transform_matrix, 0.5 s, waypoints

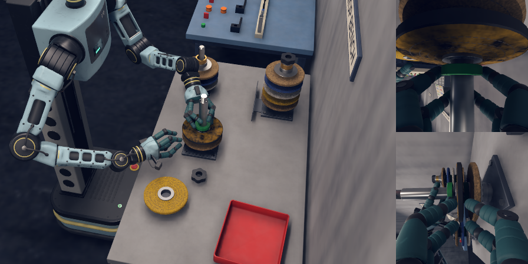R 441 -199 91, 74 67 -5, -4 -4 -100, 9, tips 19 -14 130, 19 12 130, -19 13 130, -19 -12 130. L 526 -130 135, 43 -75 -49, 87 50 0, 49, tips 19 32 131, 19 -33 131, -19 -14 128, -19 14 128. Base. Camera 702 -1257 1291, -12 68 -73, 98 19 2
right matrix: 0.670 -0.040 0.741 0.441 -0.742 -0.035 0.670 -0.199 -0.001 -0.999 -0.053 0.091; gripper: 0.009; thumb: 0.019 -0.014 0.130; index: 0.019 0.012 0.130; middle: -0.019 0.013 0.130; ring: -0.019 -0.012 0.130
left matrix: -0.243 0.868 0.433 0.526 0.431 0.496 -0.753 -0.130 -0.869 0.003 -0.495 0.135; gripper: 0.049; thumb: 0.019 0.032 0.131; index: 0.019 -0.033 0.131; middle: -0.019 -0.014 0.128; ring: -0.019 0.014 0.128
base: 0.000 0.000 0.000

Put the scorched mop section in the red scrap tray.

right matrix: 0.671 -0.039 0.741 0.440 -0.742 -0.036 0.670 -0.199 0.000 -0.999 -0.053 0.092; gripper: 0.017; thumb: 0.019 -0.017 0.131; index: 0.019 0.017 0.131; middle: -0.019 0.017 0.131; ring: -0.019 -0.017 0.131
left matrix: -0.241 0.868 0.435 0.525 0.424 0.497 -0.757 -0.130 -0.873 0.002 -0.488 0.234; gripper: 0.035; thumb: 0.019 0.021 0.129; index: 0.019 -0.018 0.128; middle: -0.019 -0.018 0.129; ring: -0.019 0.018 0.129
